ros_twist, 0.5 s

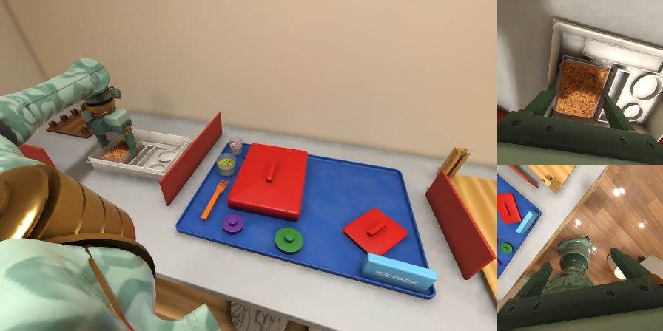R 383 -152 293, 0 0 -100, 0 -100 0, 110. L 204 760 41, 1 0 -100, 61 -80 0, 84. Base. Head 52 40. Camera 143 67 463, 48 60 -64, 78 -62 0

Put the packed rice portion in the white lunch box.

right_twist: {linear: {x: 0.000, y: 0.000, z: 0.000}, angular: {x: 0.00, y: 0.00, z: 0.00}}
right_gripper: {position: 0.110}
left_twist: {linear: {x: 0.002, y: -0.003, z: 0.002}, angular: {x: 0.00, y: 0.00, z: 0.00}}
left_gripper: {position: 0.089}
cmd_vel: {linear: {x: 0.000, y: 0.000}, angular: {z: 0.000}}
head: {pan: 0.00, tilt: 0.00}
